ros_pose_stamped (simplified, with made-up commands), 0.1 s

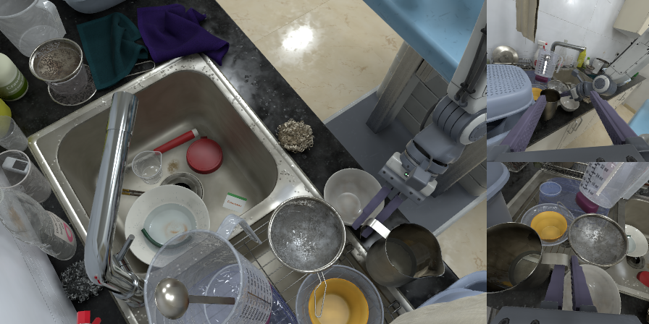R 654 146 86, 67 13 -73, 21 -98 2, 9. L 464 317 294, 71 -65 -27, -55 -75 37, 80. Camera 944 184 825, -23 -32 -92, -82 57 1
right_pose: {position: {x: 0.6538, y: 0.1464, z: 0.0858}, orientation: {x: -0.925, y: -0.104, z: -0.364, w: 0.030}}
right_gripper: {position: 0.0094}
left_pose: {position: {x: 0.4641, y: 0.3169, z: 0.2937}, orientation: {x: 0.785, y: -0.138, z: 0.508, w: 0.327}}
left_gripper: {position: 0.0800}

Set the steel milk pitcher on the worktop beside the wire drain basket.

right_pose: {position: {x: 0.6537, y: 0.1461, z: 0.0857}, orientation: {x: -0.926, y: -0.103, z: -0.363, w: 0.031}}
right_gripper: {position: 0.0000}
left_pose: {position: {x: 0.4641, y: 0.3167, z: 0.2939}, orientation: {x: 0.785, y: -0.138, z: 0.508, w: 0.327}}
